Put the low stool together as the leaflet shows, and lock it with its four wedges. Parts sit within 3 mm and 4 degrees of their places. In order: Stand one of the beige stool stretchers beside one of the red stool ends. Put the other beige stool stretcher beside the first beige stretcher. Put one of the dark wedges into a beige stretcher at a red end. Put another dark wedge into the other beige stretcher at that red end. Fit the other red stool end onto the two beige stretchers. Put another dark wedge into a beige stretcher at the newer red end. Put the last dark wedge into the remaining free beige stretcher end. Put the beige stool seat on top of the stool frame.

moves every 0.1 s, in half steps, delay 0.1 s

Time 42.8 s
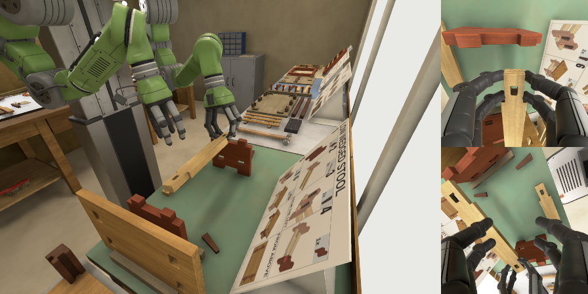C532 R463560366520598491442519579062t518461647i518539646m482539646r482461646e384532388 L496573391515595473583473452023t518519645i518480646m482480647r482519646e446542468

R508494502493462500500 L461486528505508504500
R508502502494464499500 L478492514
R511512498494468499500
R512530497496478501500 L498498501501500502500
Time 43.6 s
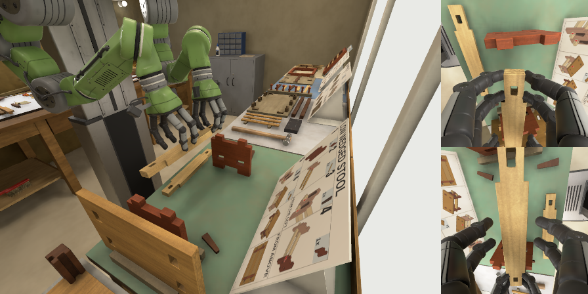C532 R468568366523597493418523553063t518461647i518539646m482539646r482461646e385536388 L489571396512596476581477446023t518519645i518480646m482480647r482519646e444541471

hold
L498498501498500501500t500470484m500546470
hold
Rt500503500i500497500m500497500r500503500
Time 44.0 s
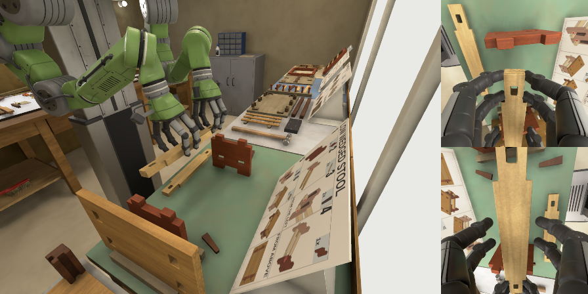C532 R469571366523597493418523553062t518461647i518539646m482539646r482461646e385538388 L489571396511596476581477446023t519519645i518480646m482480647r482519646e444541471

R500500500502500499500t500505500i500495500m500495500r500505500
R500500500503500498500t500505500i500495500m500495500r500505500
R499500498502500496500t500505500i500495500m500495500r500505500
R498498501t500505500i500495500m500495500r500505500
Rt500505500i500495500m500495500r500505500
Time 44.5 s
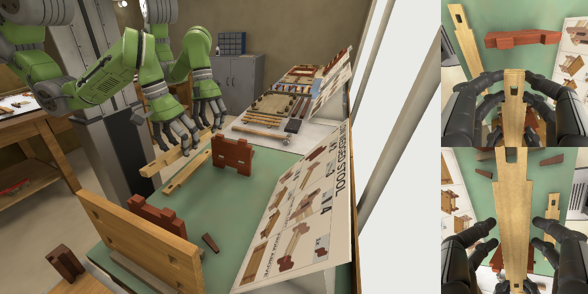C532 R469571365525597495419524553050t518467647i518533646m482533646r482467646e384538389 L489571396511596476581477446023t519519645i518480646m482480647r482519646e444541471

Rt500505500i500495500m500495500r500505500
Rt500506500i500495500m500495500r500505500
Rt500501500i500495500m500495500r500505500
Rt500506498i500492498m500492498r500508498
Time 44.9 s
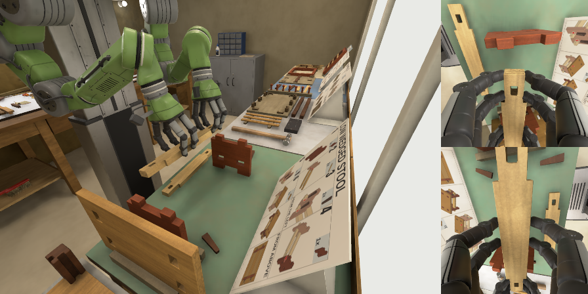C532 R469571365525597495419524553041t518471647i518529647m482529647r482472647e384538389 L489571396511596476581477446023t519519645i518480646m482480647r482519646e444541471

Rt500520493i500474491m500473491r500526491
Rt500532486i500459480m500459480r500541480
Rt500534484i500454476m500454476r500545476
L500498500500500500500t500477489i500535482m500537480r500465482
Rm500454476 Lt500492498i500513496m500514496r500487496
Lt500501500i500500501m500500501r500501500
Ri500454476 Lt500501500i500499500m500499500
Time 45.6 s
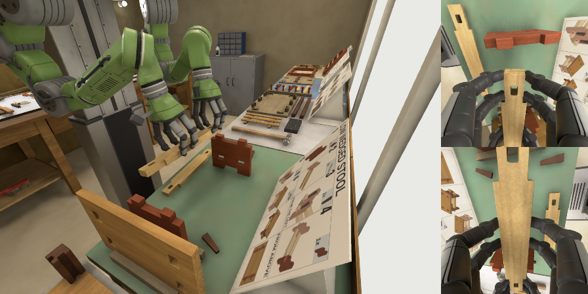C532 R469571365525597495419524553037t519474646i518527646m482527646r482474646e384538389 L489571396511596476581477446025t519520646i518479646m482479647r482520646e444541471

Lt500501499i500499499m500499499r500501499
Lt500501499i500499499m500499499r500501499
Lt500505500i500495500m500494499r500506500
Lt500508500i500492500m500491499r500508500
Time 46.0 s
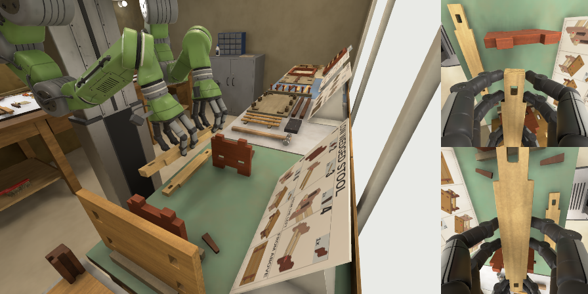C532 R469571365525597495419524553037t519474646i518527646m482527646r482474646e384538389 L489571396511596476581477446030t519522645i518477646m482477647r482522646e444541471

Lt500506501m500493500r500507501
Li500497500m500497500
Re506506498 L498496504
R503500501504506502500 L496480508
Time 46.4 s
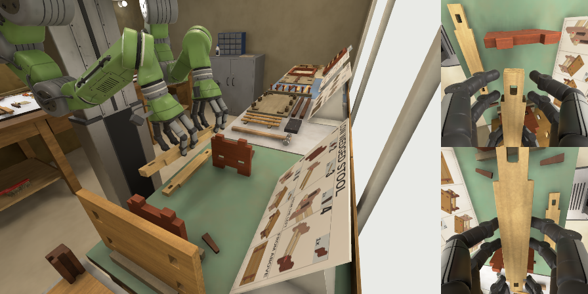C532 R469571365525597494419524553037t519474646i518527646m482527646r482474646e384539389 L489571396511596476581477446043t519529646i518470646m482470646r482530647e444541471

R506500501505514504500 L495464511498496501500t500501500
R510502501509522506500 L497460514497486502500
R514504500511528509500 L500470514495474503500
R516504499514532510500 L502484513492468503500
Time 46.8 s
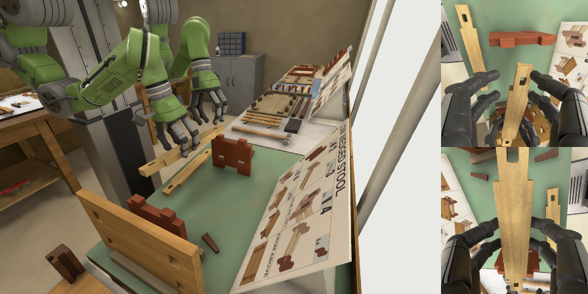C532 R470572365521598497425518564037t519474646i518527646m482527646r482474646e388539388 L489564399512596475585477453044t519530646i518470646m482470646r482530647e443539472

R517502501514532510500 L505496511492466503500
R516504499512532511500 L506504508493464504500
R514502500512528511500 L504508507492464506500
R510502501510522508500 L506512508491466504500
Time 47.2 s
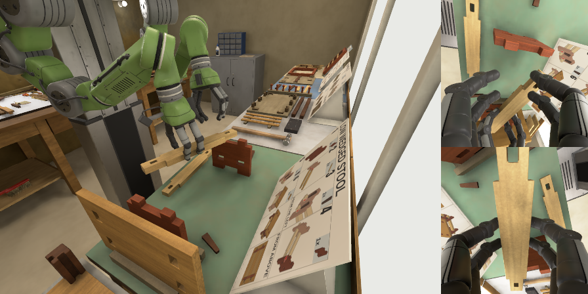C532 R474573365511599503443504582037t519474646i518527646m482527646r482474646e398538385 L490564401517595473596478481044t519530646i518470646m482470646r482530647e442542474

R506500501506514506500 L506514508492466503500
R500500500502508503500 L504514507492466503500
L504516507492466503500
R498498501 L504516507492466503500
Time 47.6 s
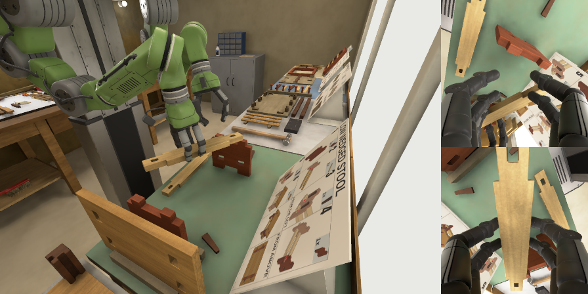C532 R475573365509599505449500586037t519474646i518527646m482527646r482474646e401537384 L492567402522593472598480507044t519530646i518470646m482470646r482530647e441546476

L504516507491466504500e492508513
Re500498500 L507518507491466504500e493508512
L507520507493464504500
L506516506492464503500
